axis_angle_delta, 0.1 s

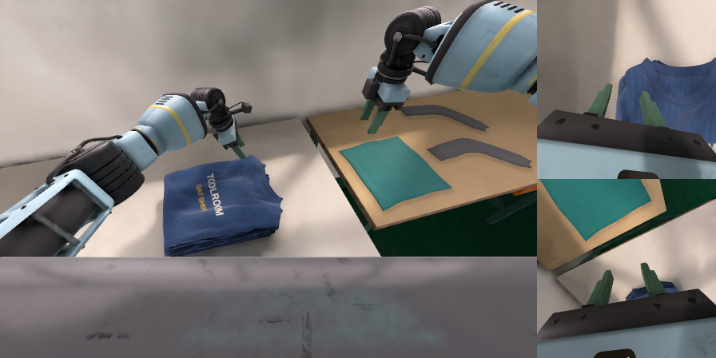R 558 -272 1084, 1 1 -100, -100 -5 -1, 49. L 621 94 923, 9 -33 -94, -99 -15 -4, 49. Base. Head 0 52. Camera 93 0 1431, 62 0 -79, 0 -100 0

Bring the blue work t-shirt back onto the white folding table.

right position: 0.5 -0.4 0.0; rotation: 0.00 0.05 -1.00 2.8
left position: 0.0 -0.5 -0.5; rotation: -0.18 0.36 0.91 6.8
base: 0.0 0.0 0.0
